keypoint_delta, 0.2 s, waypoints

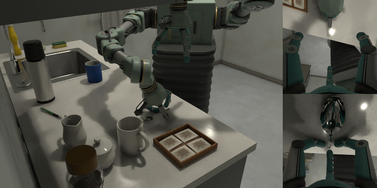R 71 498 800, 35 86 36, -31 -25 92, 25, tips 0 -20 132, 18 10 133, -18 10 133. L 121 277 853, 0 100 0, -98 0 21, 142, tips 0 82 147, 71 -41 147, -71 -41 147. Camera 505, -1 47 88, 100 3 0

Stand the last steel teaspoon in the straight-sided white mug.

R500503500502502496499500505i501500499m500500500 L500500500500500500500500500
